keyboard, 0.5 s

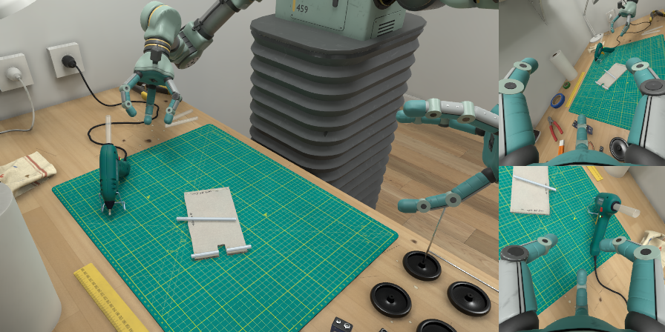R -225 415 776, -8 71 -70, -97 12 23, 67, tips 0 -49 147, 33 19 140, -32 18 139. L 206 255 413, -95 18 25, 26 0 97, 140, tips 0 78 146, 67 -39 146, -67 -39 147. Camera 539, 1 58 82, 100 -1 0

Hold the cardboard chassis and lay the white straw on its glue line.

R> r1 x33 thumb 0 19 -14 index -9 -5 -2 middle 8 -4 -2
